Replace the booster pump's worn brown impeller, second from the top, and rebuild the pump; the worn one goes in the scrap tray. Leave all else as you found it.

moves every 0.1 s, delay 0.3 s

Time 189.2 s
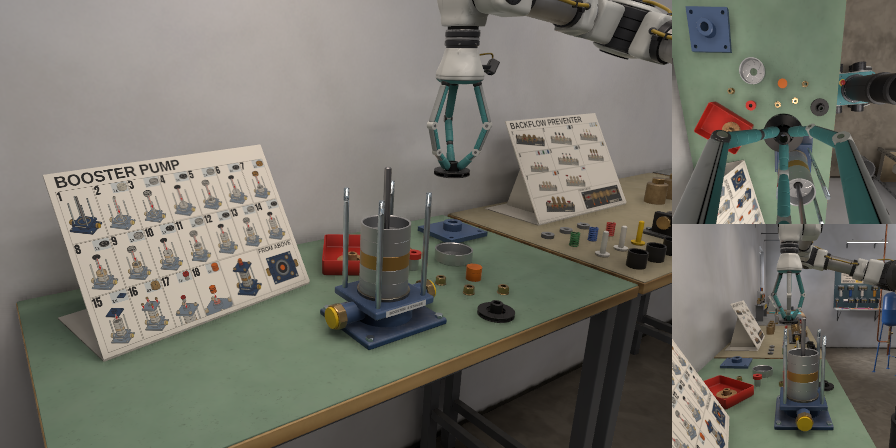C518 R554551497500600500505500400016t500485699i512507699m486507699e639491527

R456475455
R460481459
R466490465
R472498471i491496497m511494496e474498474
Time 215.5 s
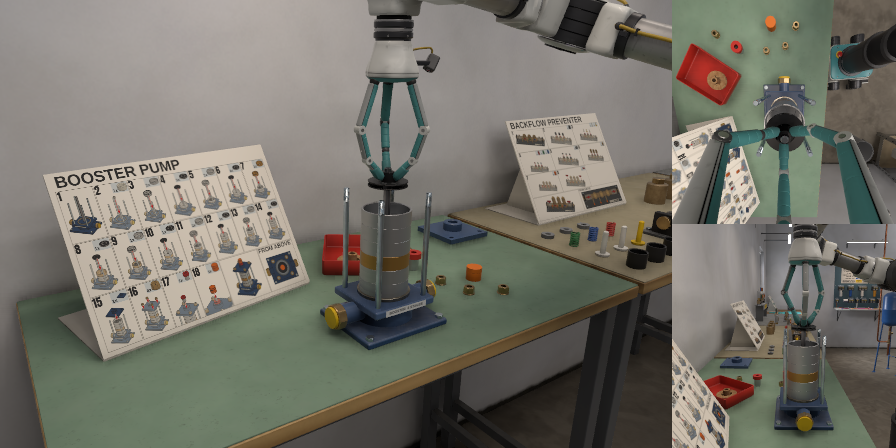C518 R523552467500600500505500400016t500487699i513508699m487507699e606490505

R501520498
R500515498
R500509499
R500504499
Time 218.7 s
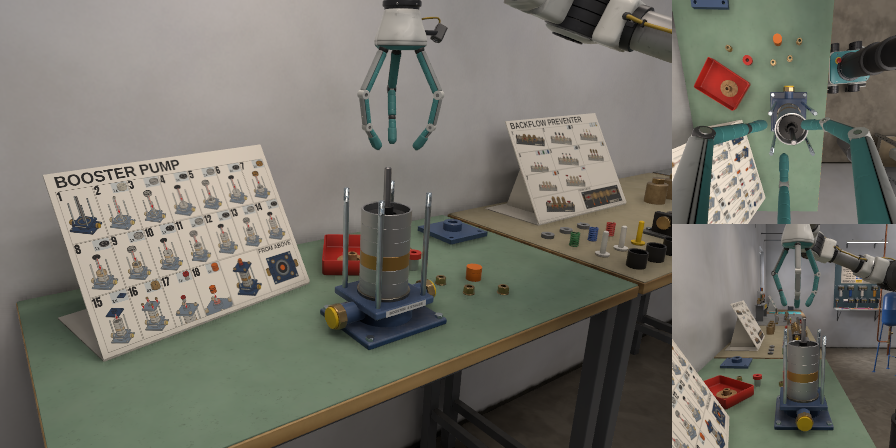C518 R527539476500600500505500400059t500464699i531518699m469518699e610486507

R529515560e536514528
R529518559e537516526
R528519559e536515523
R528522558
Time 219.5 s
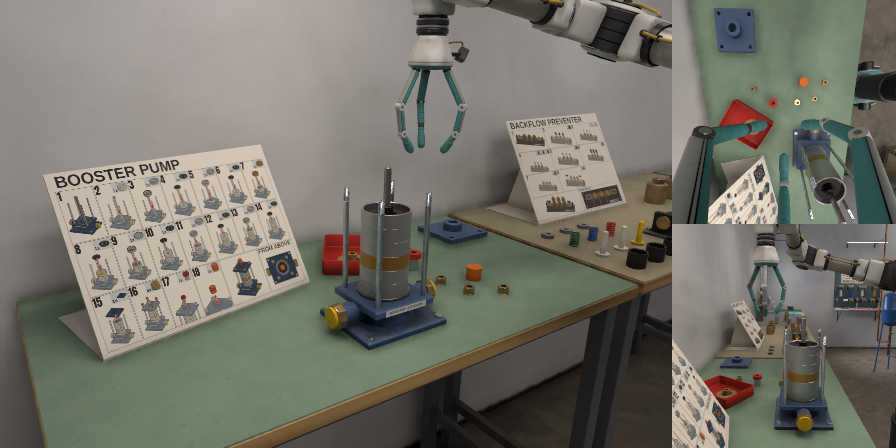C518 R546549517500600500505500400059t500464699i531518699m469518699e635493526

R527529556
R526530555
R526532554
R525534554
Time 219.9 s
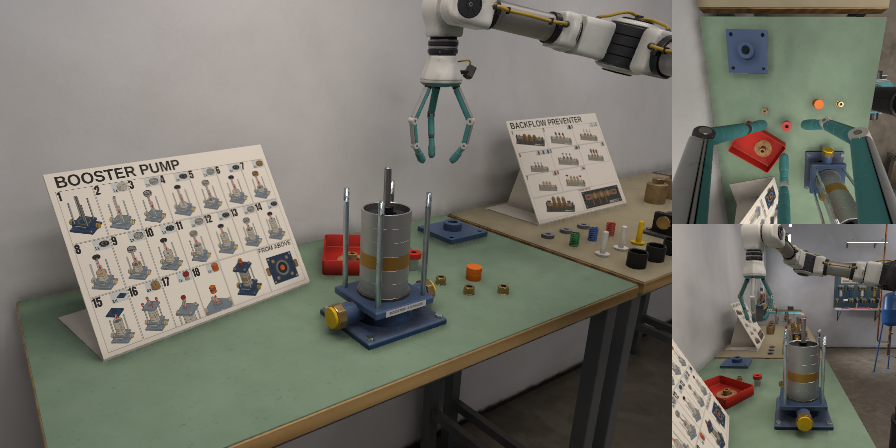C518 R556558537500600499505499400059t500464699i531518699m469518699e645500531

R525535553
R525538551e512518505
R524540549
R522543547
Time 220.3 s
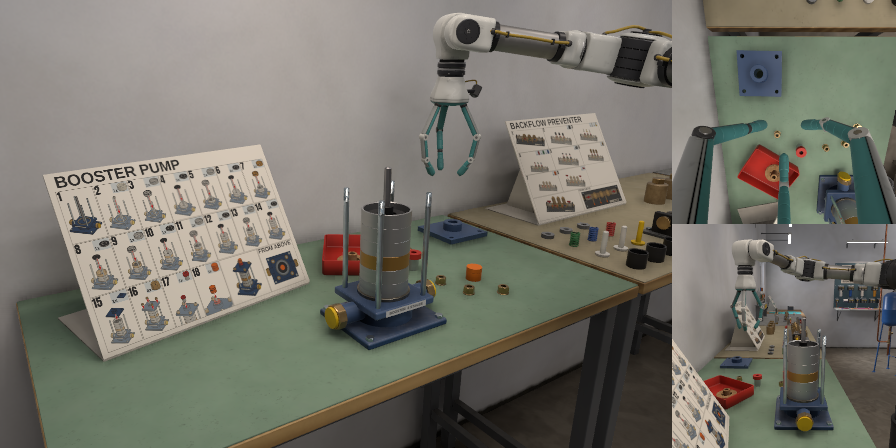C518 R564569556500600499505499400059t500464699i531518699m469518699e653506534

R520545543
R517546535
R514545527
R509540517
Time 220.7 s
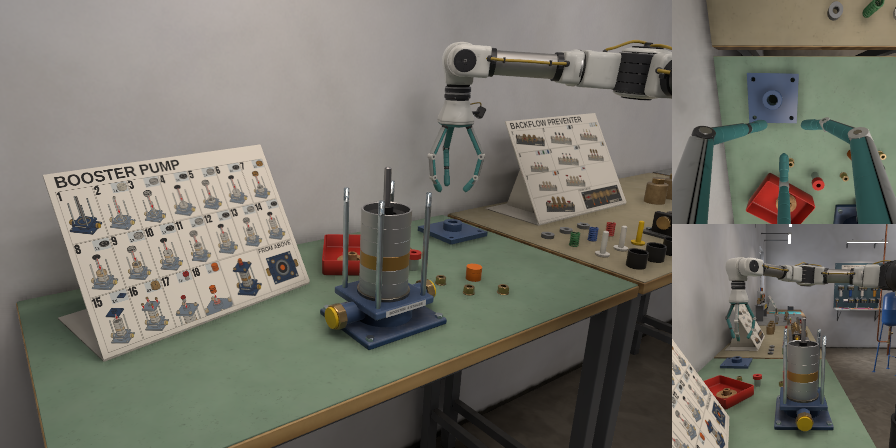C518 R572583573500600499505499400059t500464699i531518699m469518699e657513535

R505533509e497515498
R502520503
R501509500
hold
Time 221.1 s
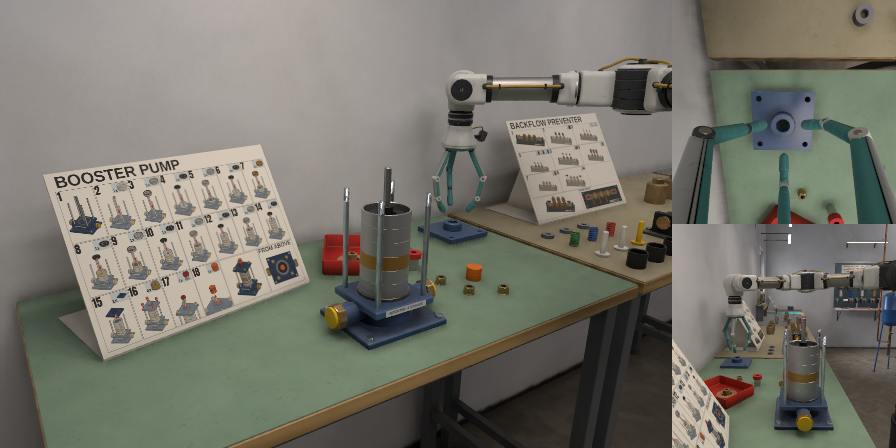C518 R577598582500600499505499400059t500464699i531518699m469518699e657521535

hold
hold
hold
hold
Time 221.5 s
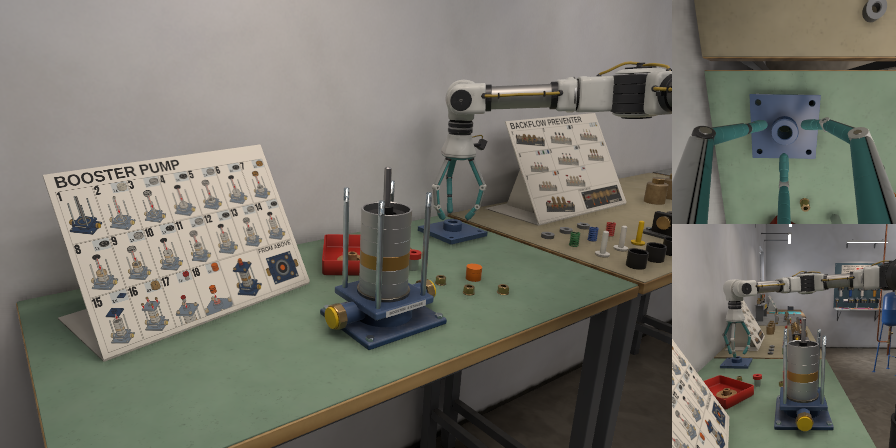C518 R577603583500600500505500400059t500464699i531518699m469518699e656522535

R500498498
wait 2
R500506497
R499514497
R499519497
R499518498
R500511498500500500500
hold
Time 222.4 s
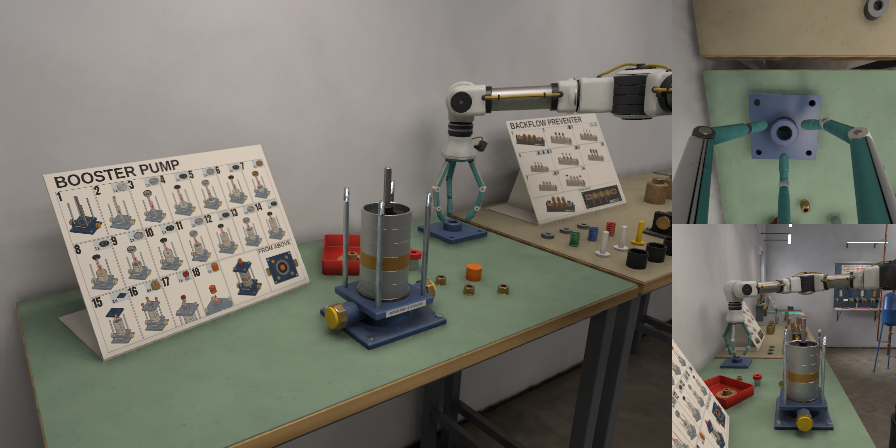C518 R577604582500600500505500400059t500464699i531518699m469518699e657523535

hold
Rt500502500i498498500m502499500
Rt500504500i496497500m504498500
hold
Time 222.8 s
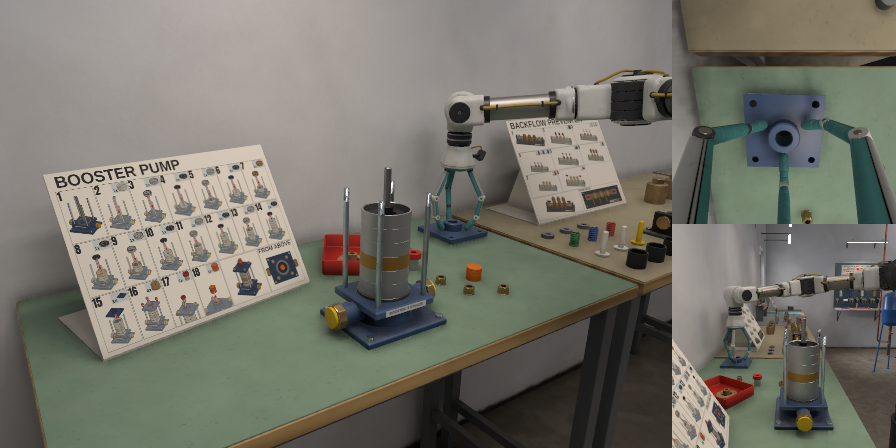C518 R577609582500600500505500400059t500464699i531518699m469518699e656526534

Rt500504500i496498500m504498500
Rt500504500i496498500m504498500
Rt500504500i496498500m504498500
Rt500504500i496498500m504498500
Rt500504499i494497499m505497499
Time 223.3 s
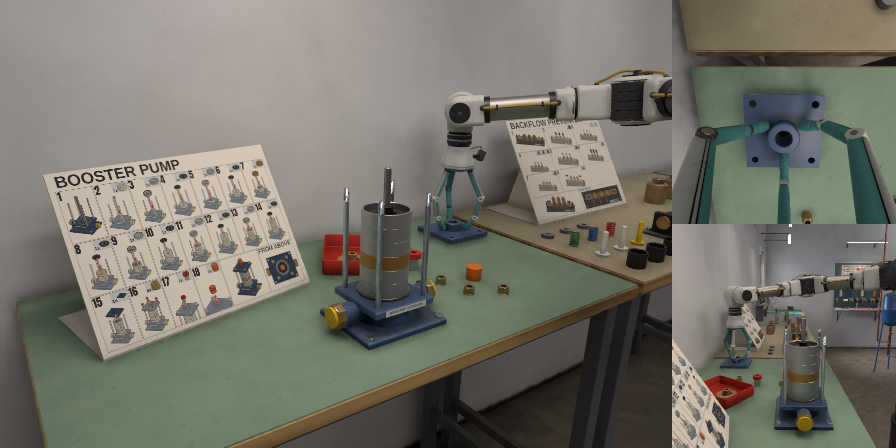C518 R577609582500600500505500400050t500468699i527516699m473516699e656526534

Rt500515496i481489494m519489494
Rt500525492i468481487m531481488
Rt500529490i464479484m535479484
Rt500528491m535479485
Rt500527491i465480485
hold
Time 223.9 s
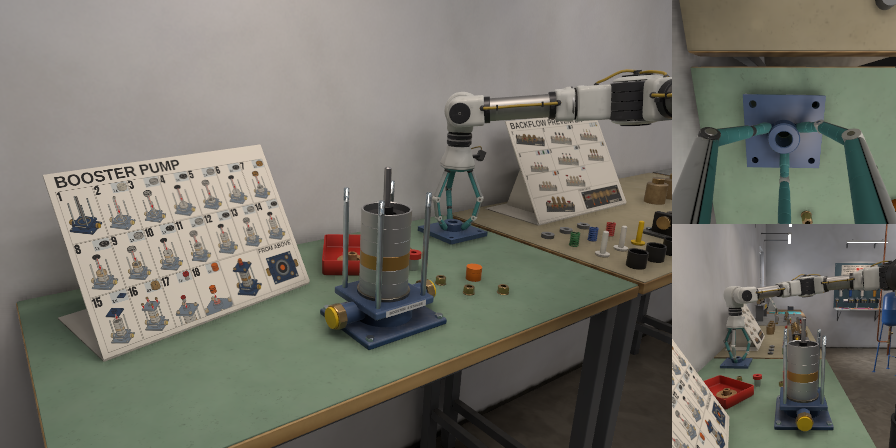C518 R577610582500600500505500400042t500473698i523513699m477514699e656526534

hold
R500491498
R499482498
R498470495
R496459491
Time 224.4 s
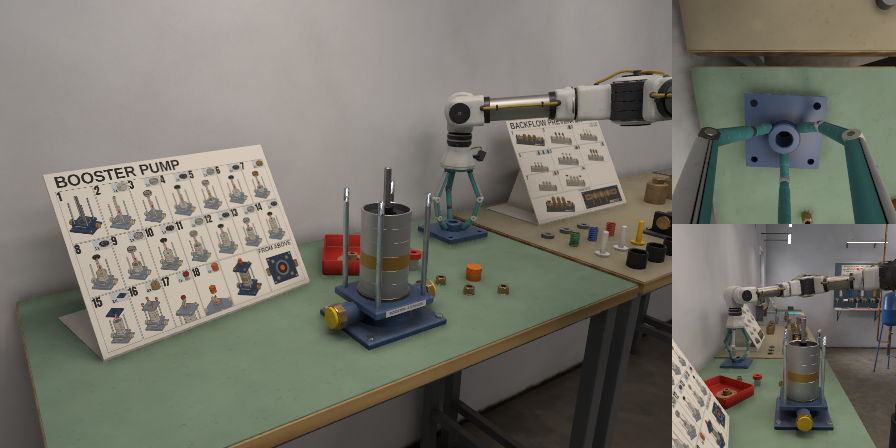C518 R577610582500600500505500400041t500473698i523514699m477514699e656526534

R493449482e501477502
R489444474e501475501
R485443465e497474501
R481445458e496477499
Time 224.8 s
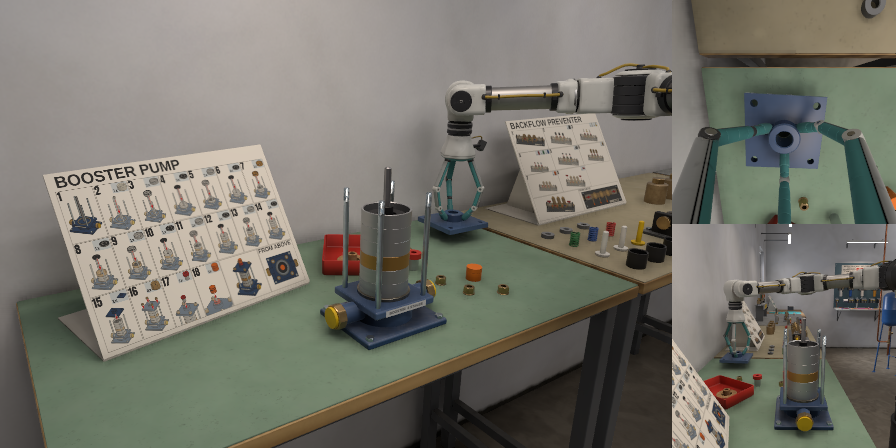C518 R576601581500600500505500400041t500473698i523514699m477514699e657523535

R479448453e493478498
R478451450e490478497
R477453448
R476456447
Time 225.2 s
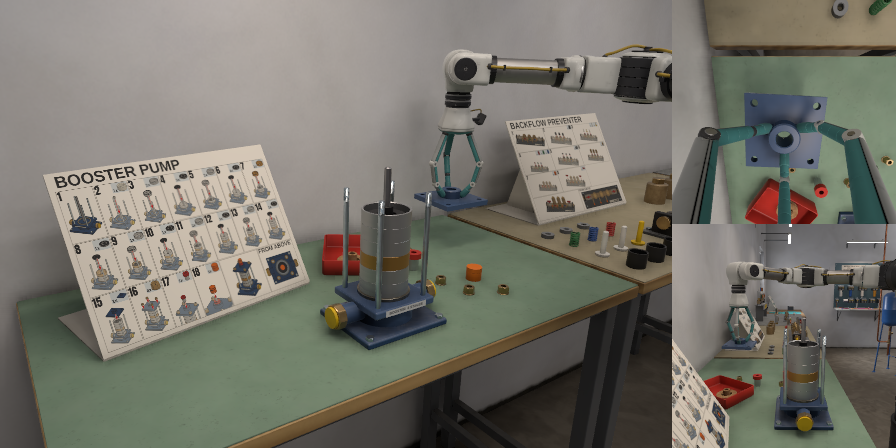C518 R571583570500600500505500400041t500473698i523514699m477514699e657515535

R475458446
R476460445
R475461443499499500500e478481492
R475462443e474480490
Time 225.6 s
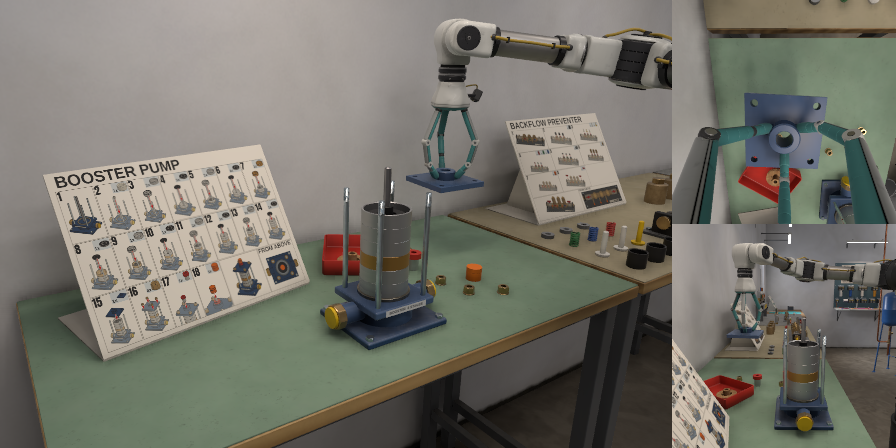C518 R563569553500600500505500400041t500473698i523514699m477514699e654507534

R474463442e472479488
R474464442e470479486
R474467440e470479484
R474468440
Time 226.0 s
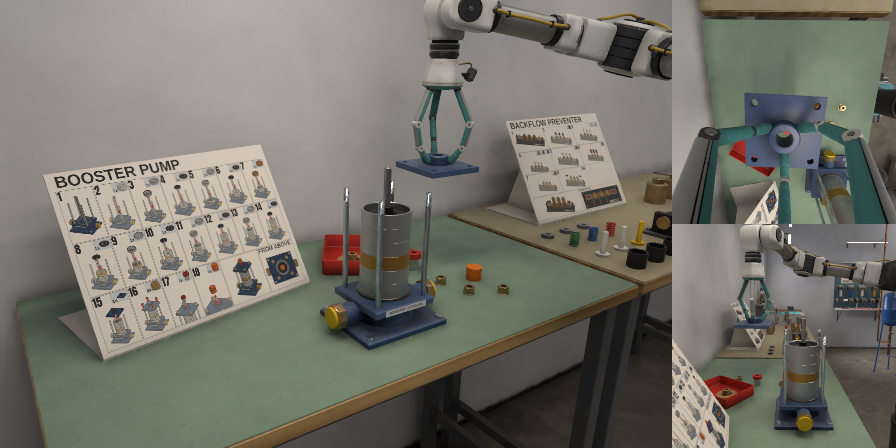C518 R555556534500600500505500400041t500473698i523514699m477514699e646501532

R473469440
R473471439e469472476
R473473439e469470473
R473474439500500500500e467471470
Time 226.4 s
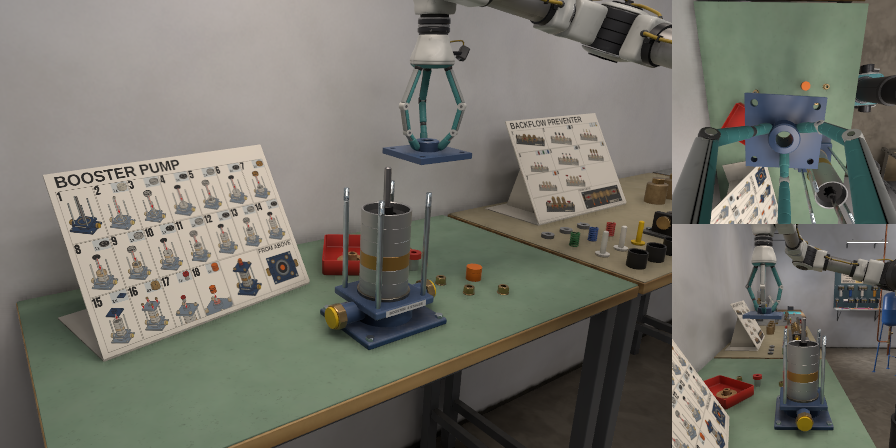C518 R545546515500600500506500400041t500473698i523514699m477514699e636494526

R473477438t500526492i465478484m535479485e466479469
R472480438e465483467
R473484440
R476489444
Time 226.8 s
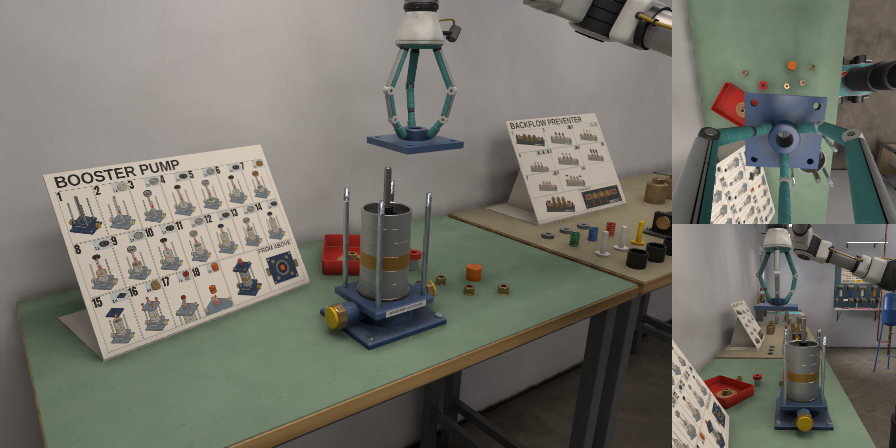C518 R536538495500600500506500400041t500473698i523514699m477514699e625484518

R480495453
R484502462
R488509473
R493514482
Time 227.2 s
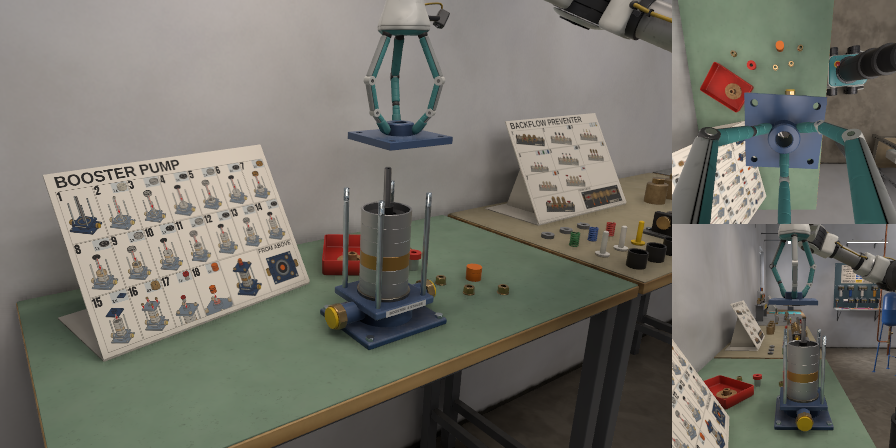C518 R527533475500600500506500400041t500473698i523514699m477514699e613479506

R497511490
R499505495
hold
hold
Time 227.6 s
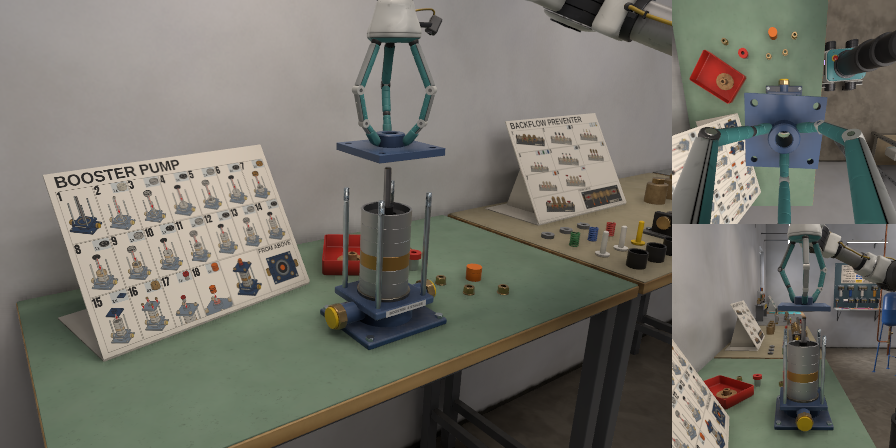C518 R523537467500600500506500400041t500473698i523514699m477514699e607480501

hold
hold
Re500498499
R501498499
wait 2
R501497499
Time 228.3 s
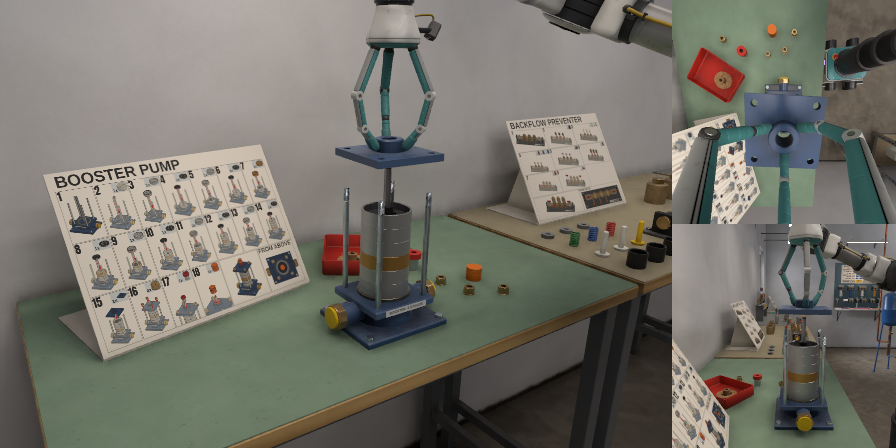C518 R523538466500600499506499400041t500473698i523514699m477514699e607481501

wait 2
R501504498501499500500
R501512498501498500500
R501521498501497500500
R500525499500497500500
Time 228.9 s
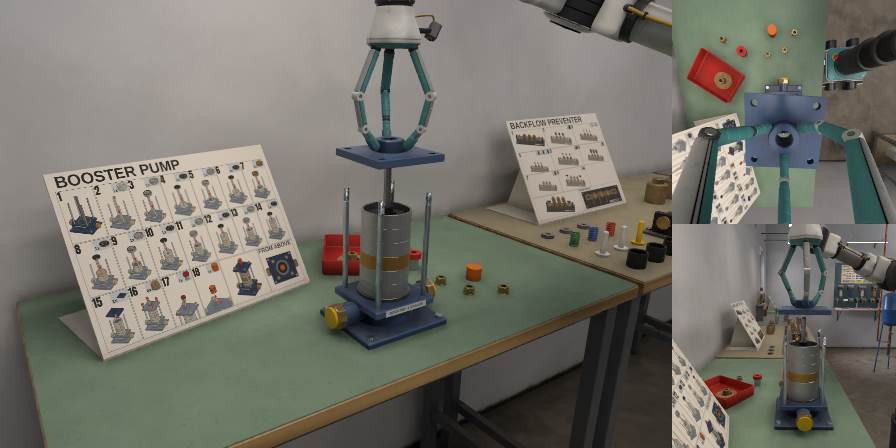C518 R523538466500600499506499400041t500473698i523514699m477514699e607481501

R500524499500497500500e499512505
R500519499
R501511498
hold
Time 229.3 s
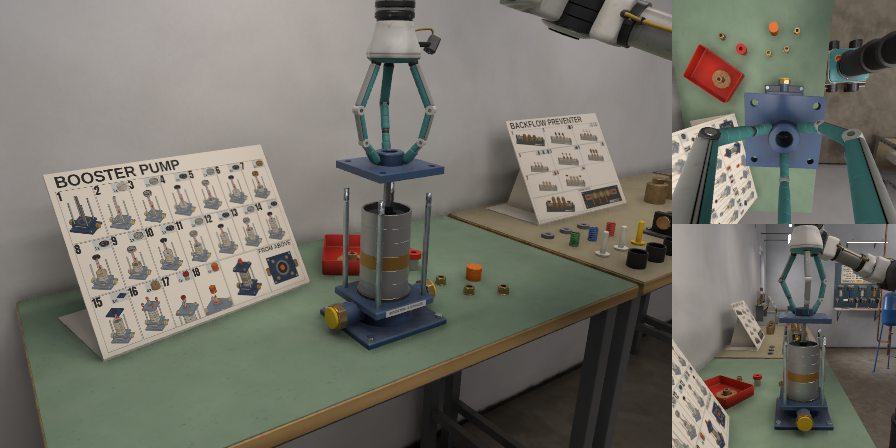C518 R523545466500600500508500400041t500473698i523514699m477514699e607484503

hold
hold
hold
R500499498
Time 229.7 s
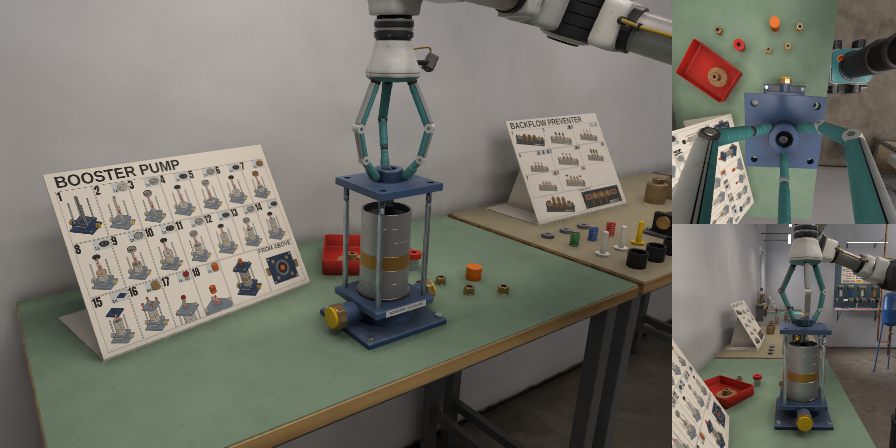C518 R523551466500600500510500401041t500473698i523514699m477514699e606487504

R500501498
R500503498t500525493
R500504499
R500504499
R501504499
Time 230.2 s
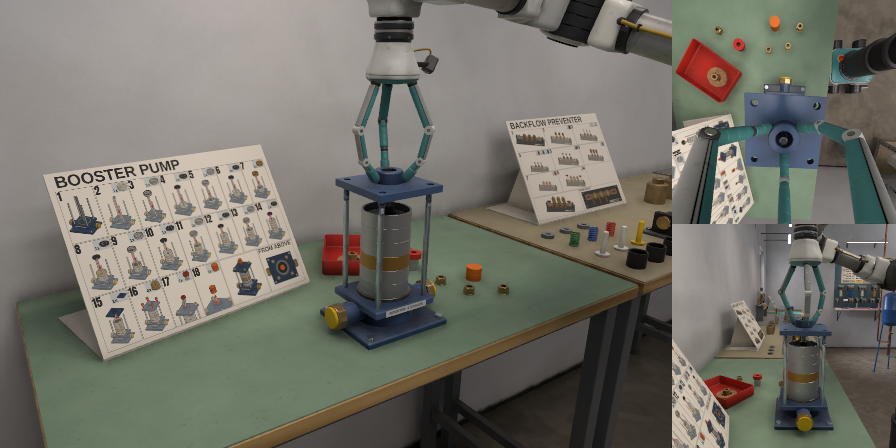C518 R523551466500600500510500401041t500473698i523514699m477514699e606487504

R501504498
R501504498
R500504498
R500504499
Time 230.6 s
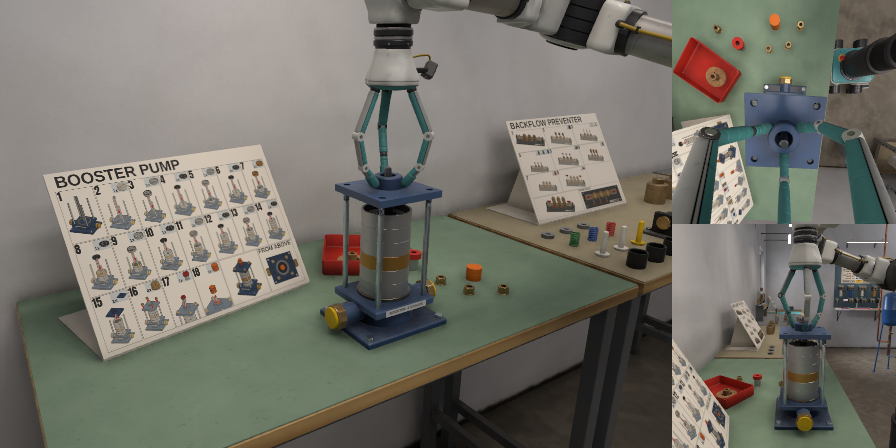C518 R523554466500600500510500401041t500473698i523514699m477514699e606488504

R500504499
R501504499
R501504499
R501504499
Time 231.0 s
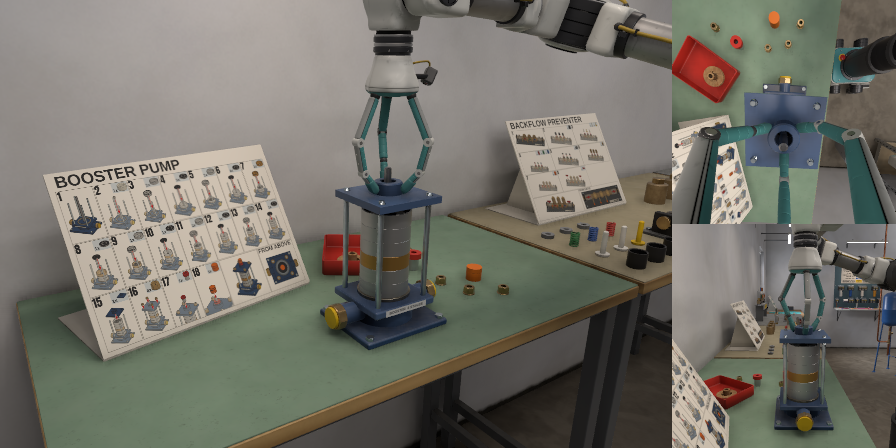C518 R523556466500600500510500401041t500473698i523514699m477514699e606489505

R500504498
R500505498
hold
R501501498
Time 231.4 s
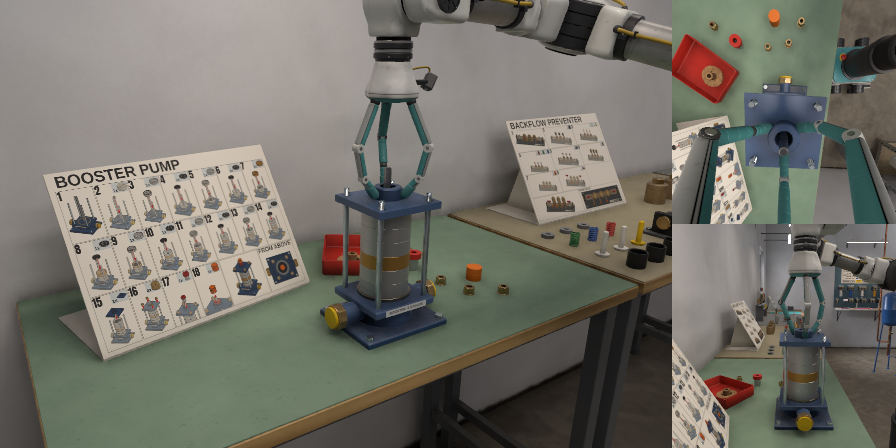C518 R523558466500600500510500401041t500473698i523513699m477514699e606491505

hold
hold
R500498499
hold
hold
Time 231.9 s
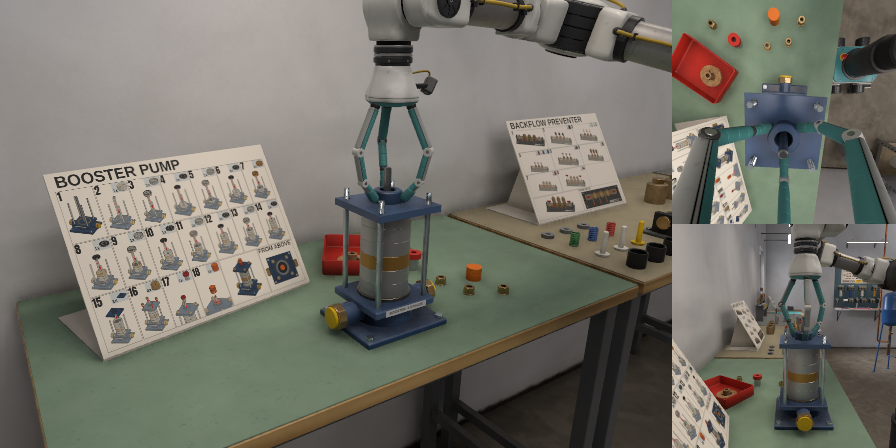C518 R523559466500600500510500401041t500473698i523513699m477514699e606492506

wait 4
Rm536481485
Rt500524493i467479486m534481486
R500499499t500512497i484490495m517491495
Rt500499500i500500501m500499500
Ri501500500m499500500
Rt500498500i501500500m499501500
Rt500498500i501500499m499501500
Rt500497500i502501500m498501500
Ri503502500m497501500
Rt500499500
Rt500499500i503501500m498501500
Rt500498501i502501500
R500495498
R500489498
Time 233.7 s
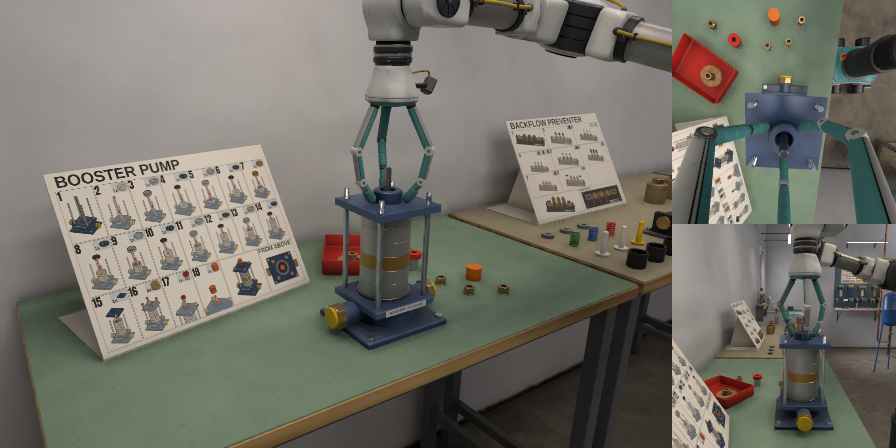C518 R523559466500600500510500401053t500468699i529517699m471517699e606492505

R500478498
R501468498
R501463499500499500500
R500462500500497500500
R502470505500495500500t500506500i495497500m505497500
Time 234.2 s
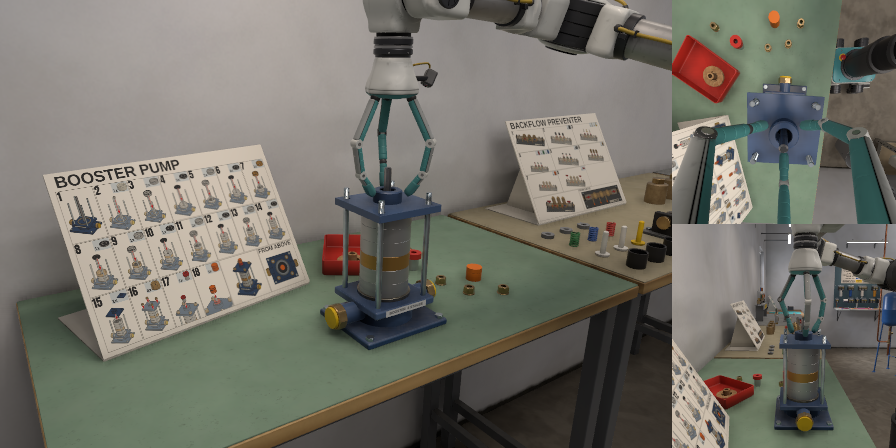C518 R523555466500600500510500401055t500466700i530517699m471517699e606490505

R503479514500494500500t500512500i490494500m510494500e507492503
R507490525500494500500t500512500i490494500m510494500e512498511
R510500536500493500500t500503499i496498499m504498499e516502517
R512510546500493500500t500512496i485491495m515491495
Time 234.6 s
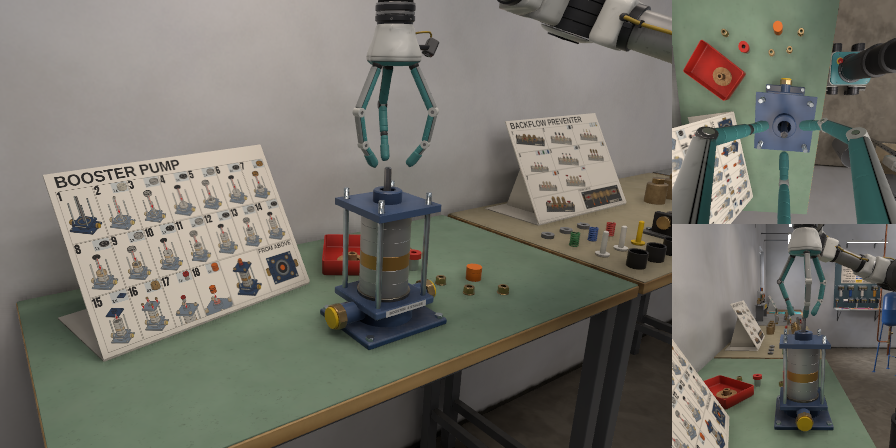C518 R523544467500600500514500401049t500469700i527516699m473515699e607485503

R514518553500493500500t500501500i499500500m501500500
R515524558500493500500t500511498i488493497m512493497
R516528560501493500500t500496502i505503503m494503503
R516532560501493500500
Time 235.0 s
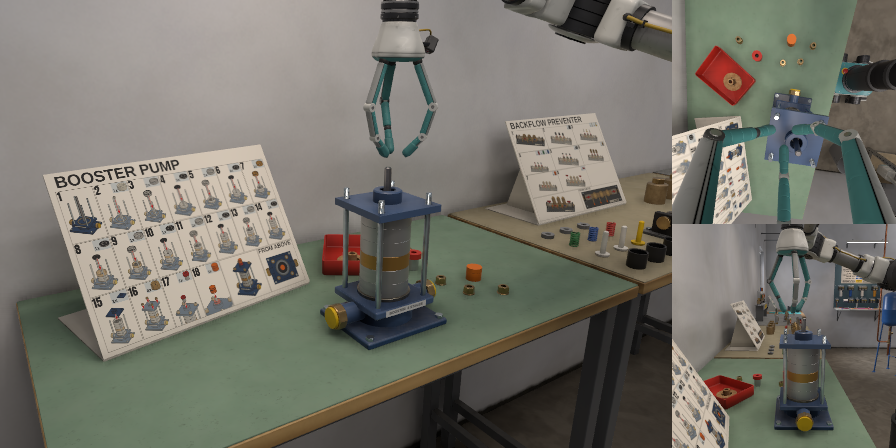C518 R527544480500600500522500402020t500483697i514508697m487508697e612485508

R516534558501493500500t500494502m493504503e523523522
R515537557500493500500e523524520
R515538556501493500500e520522517
R514541554501493500500e518525515
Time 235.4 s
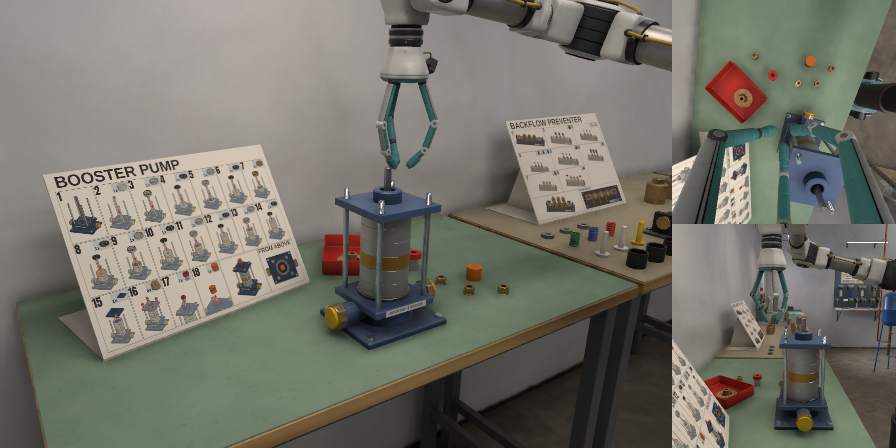C518 R532554501500600500529500404025t500481699i516509699m484509699e621493518

R514543553501493500500e517525513
R514546550500493500500
R513548549500493500500
R512551545501493500500
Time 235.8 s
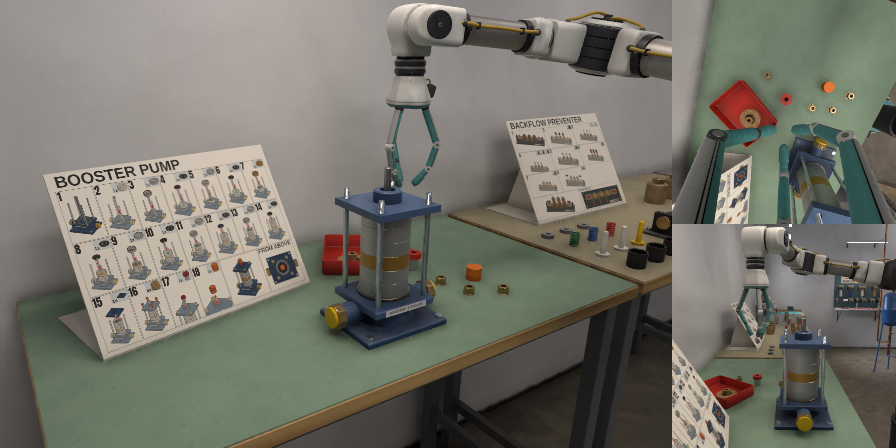C518 R537567520500600500537500407027t500480699i517510699m482510700e628501524

R511554541501493500500
R509554534501493500500e505528502
R507552527501493501500e502526501
R505547518501494501500
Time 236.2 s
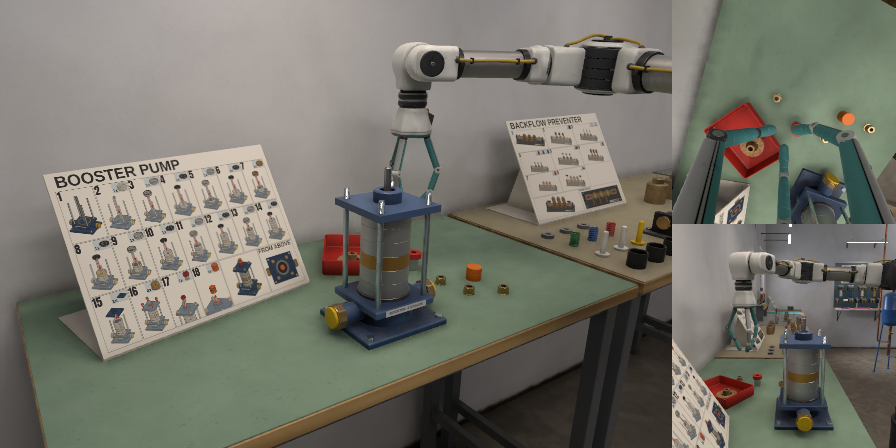C518 R542584537500600499545499411027t500480699i517510699m482510700e633510528

R503540510501494501500
R502528504501496500500
hold
R500504499
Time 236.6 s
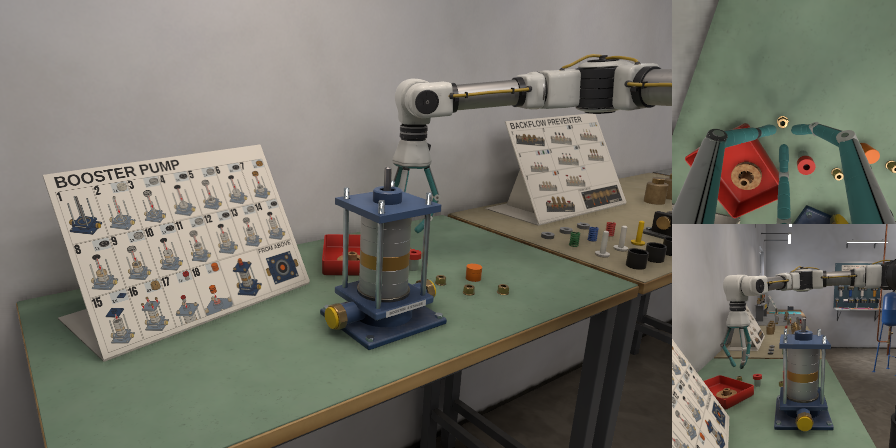C518 R544602546500600499552500415027t500480699i517510699m482510700e634519528

hold
hold
hold
hold
hold
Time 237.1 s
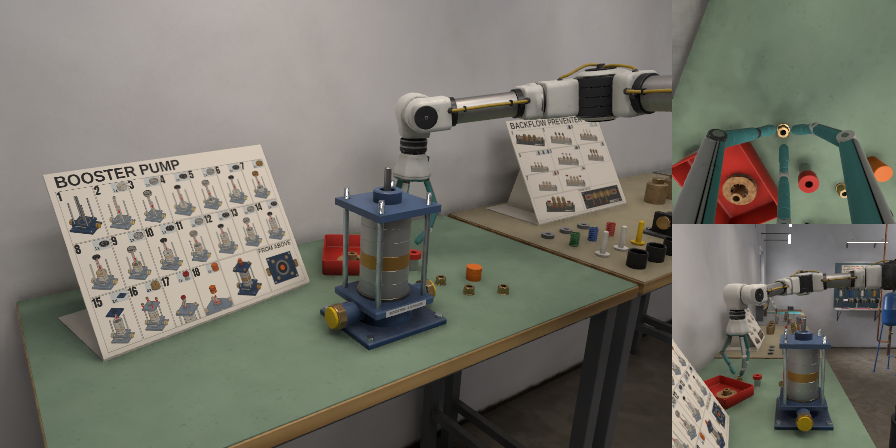C518 R544608547500600500554500416027t500480699i517510699m482510700e634523528

R499498498
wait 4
R500505498
R499512498
R499516498
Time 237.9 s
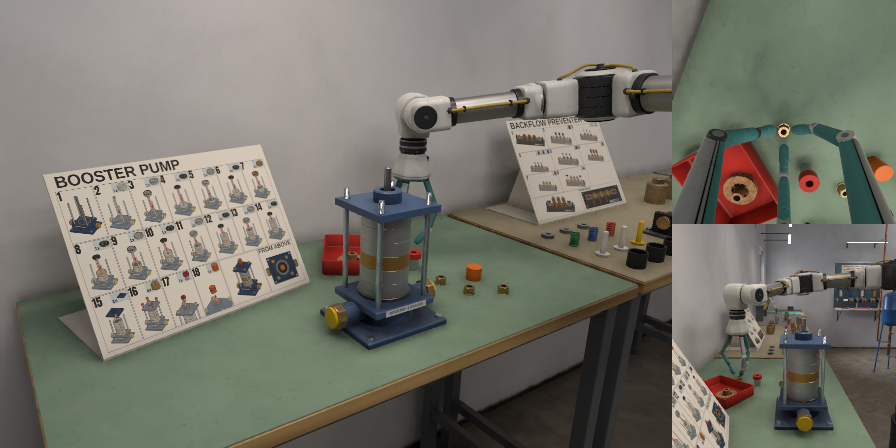C518 R544608547500600500554500416027t500480699i517510699m482510700e634523528

R500515499
R500510498
hold
hold
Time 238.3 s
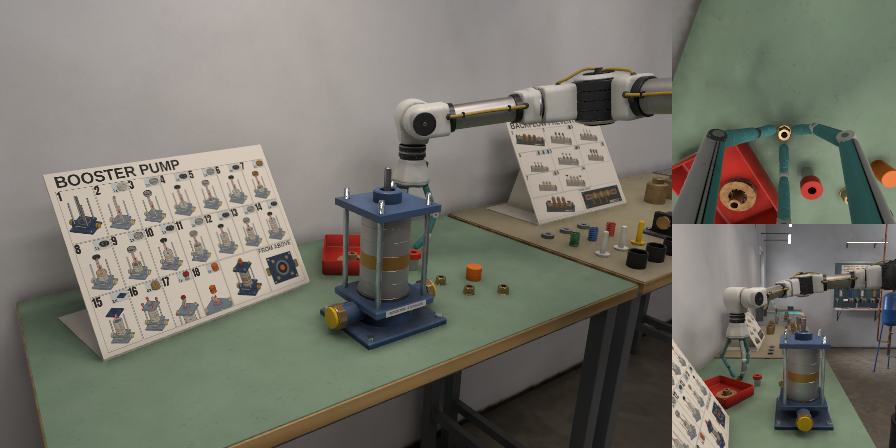C518 R544612547500600500554500416027t500480699i517510699m482510700e633525527

Rt500503500i498499500m503499500
Rt500505500i496498500m505497500
hold
Rt500505500i496497500m504497500
Rt500503499i497498499m504498499
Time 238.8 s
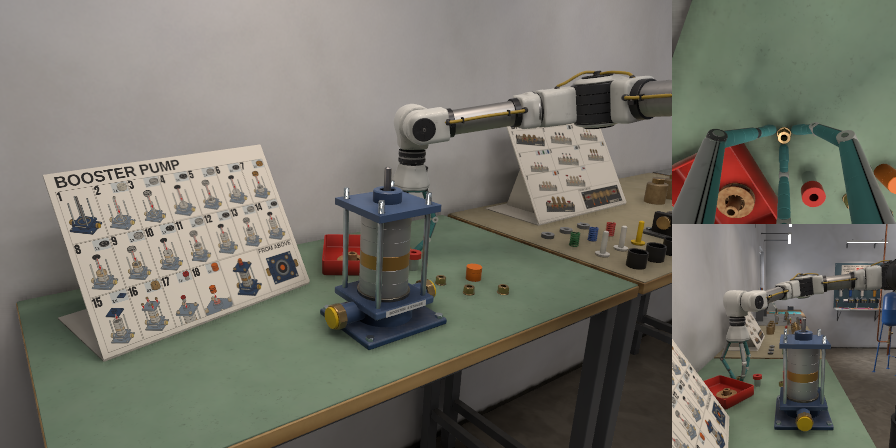C518 R544614547500600500554500416027t500480699i517510699m483510700e633526527

Rt500509497i489493496m512493495
Rt500515494i481489491m520489491
Rt500517494i478487490m522487490
Rt500516494
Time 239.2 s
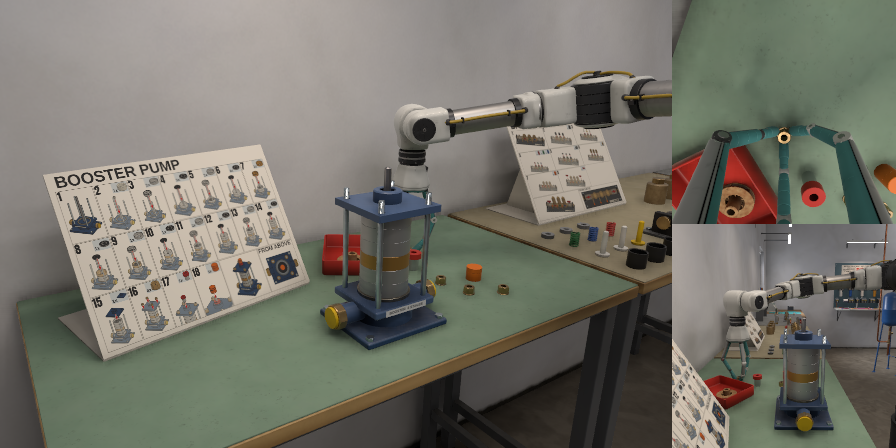C518 R544614547500600500554500416017t500485700i513508700m487507700e633526527

Ri479488491
hold
hold
R500491499
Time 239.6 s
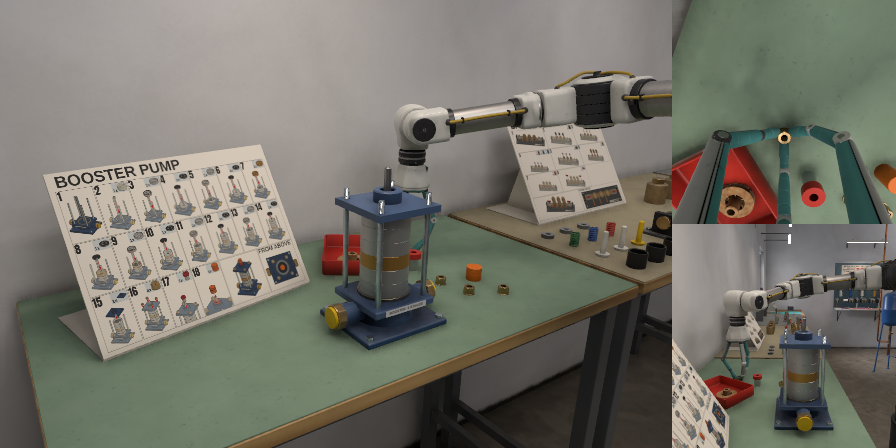C518 R544614547500600500554500416014t500487698i512507699m489506699e633526527

R500483498500499500500
R499472496500495500500
R498464491500491500500e501481502
R496456484500485500500e500476502
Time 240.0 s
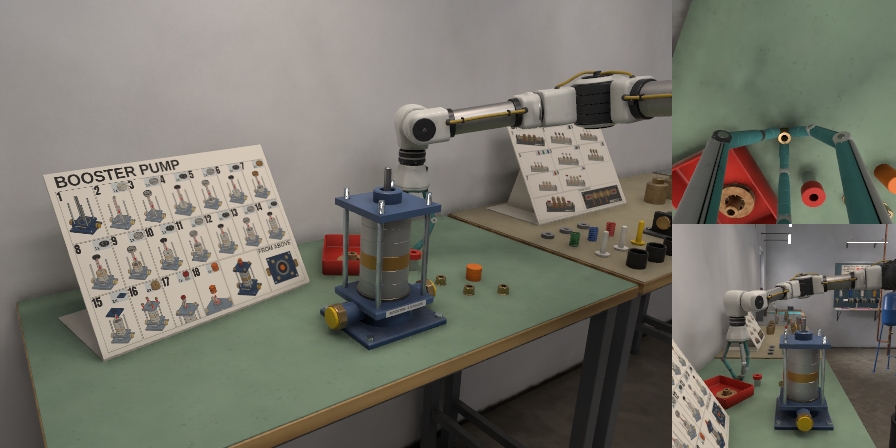C518 R544613547500600500554500416014t500487698i512507699m489507699e633526527

R494450476500481500500e498474501
R492447467499479500500e496474499
R490446461500478500500
R489448456500477499500
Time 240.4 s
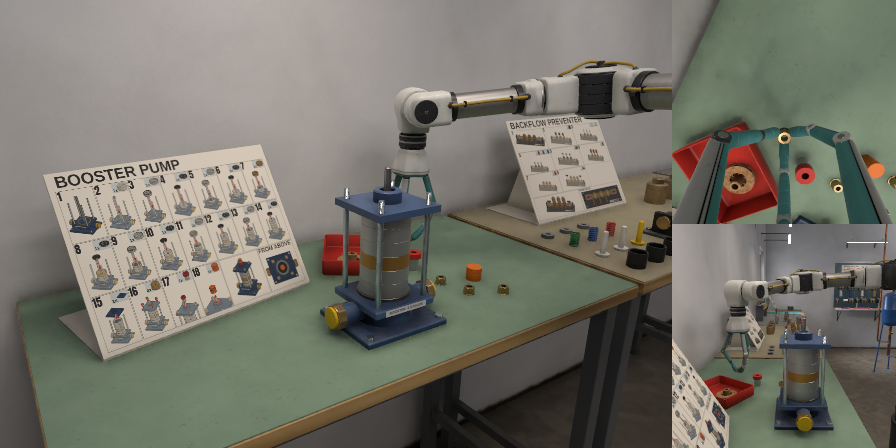C518 R543603545500600500561500421014t500487698i512507699m489507699e634520528

R488449454500477499500
R488451452500477499500
R487452451499478500500
R487454448499477500500e484477488
